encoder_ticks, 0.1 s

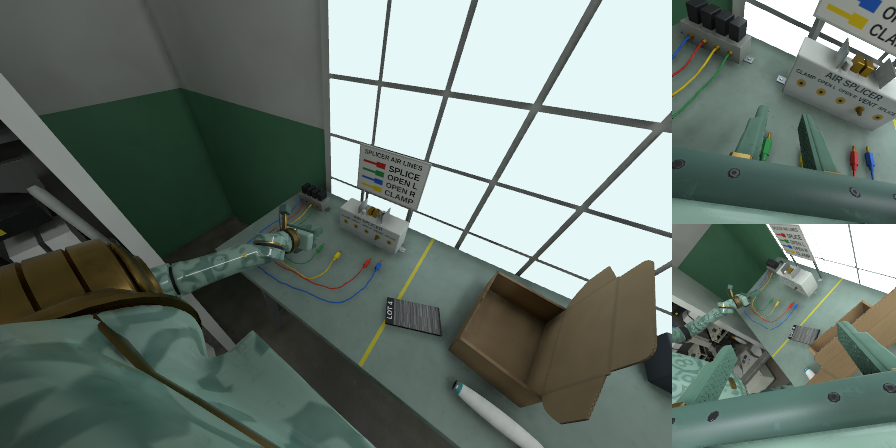R joints 50 71 -18 107 -81 90 -42, 432 -281 469, 27 83 -49, 81 -48 -35, 110. L joints -10 50 -8 110 6 -38 -107, 481 419 123, 88 11 -45, 17 -98 11, 33. Torso joints 416. Base. Head 37 43. Camera 108 50 638, 58 44 -69, 60 -80 0
2617,2861,1844,3266,1128,3067,1576,110,1934,2611,1954,3298,2119,1610,828,33,416,0,0,2048,2468,2541

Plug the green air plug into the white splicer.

2618,2861,1844,3266,1129,3068,1576,110,1982,2667,1888,3284,2198,1545,805,33,416,0,0,2048,2467,2541
